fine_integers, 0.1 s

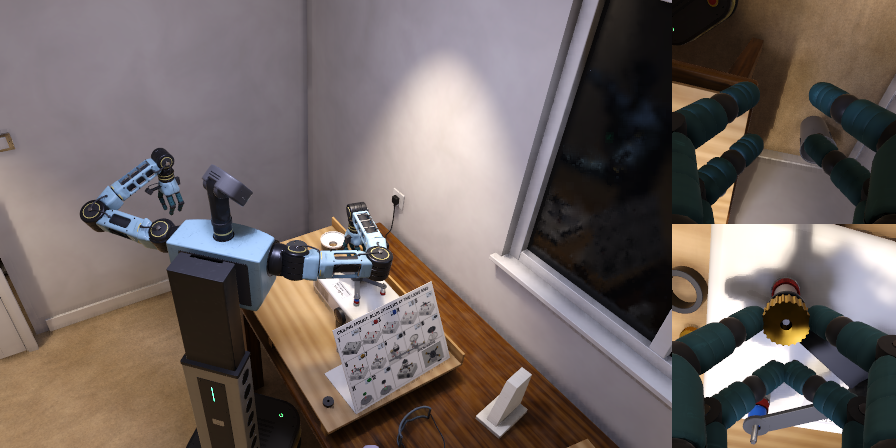R 456 -346 233, 0 0 -100, -50 -86 0, 21, tips 19 -17 131, 19 20 131, -19 6 127, -19 -6 127. L 331 372 399, 0 0 -100, 49 87 0, 28, tips 19 22 131, 19 -22 131, -19 -21 131, -19 21 131. Base. Camera -1129 -682 1607, 77 20 -60, 27 -96 3
45614,-34604,23336,30314,-8204,21,2085,1851,-1716,13126,1857,1989,13137,-1857,567,12697,-1857,-571,12709,33064,37224,39929,8031,30365,23,2776,1864,2205,13073,1857,-2191,13075,-1857,-2130,13065,-1857,2147,13078,0,0,0

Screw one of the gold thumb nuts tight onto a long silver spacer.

45806,-34421,23278,29533,-10667,6,623,1859,2,12430,1857,-662,11966,-1857,-391,12191,-1857,422,12216,33050,37174,39953,8031,30368,29,2793,1864,2241,13071,1857,-2248,13075,-1857,-2166,13074,-1857,2126,13047,-4,-3,4
